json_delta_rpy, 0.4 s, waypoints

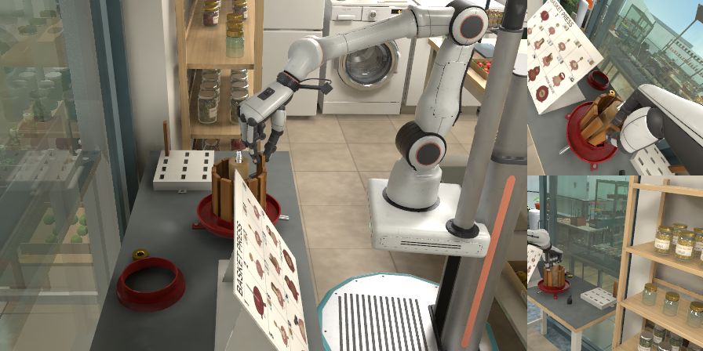R 506 186 201, 4 4 -100, 80 60 6, 0, tips 22 52 176, 23 79 178, 9 64 89, -15 61 80, -31 60 72. Base. Camera 388 1469 870, 7 -87 -49, -99 -10 2

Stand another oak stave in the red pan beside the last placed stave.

{"arm": {"position": {"x": 0.2, "y": 0.4, "z": -8.6}, "thumb": {"thumb_x": 1.2, "thumb_y": 9.1, "thumb_z": -2.7}, "index": {"index_x": 1.3, "index_y": -9.6, "index_z": -3.1}, "middle": {"middle_x": -0.1, "middle_y": -0.2, "middle_z": 0.4}, "ring": {"ring_x": -0.4, "ring_y": 0.5, "ring_z": -0.4}, "little": {"little_x": 0.7, "little_y": -0.1, "little_z": 0.0}}}
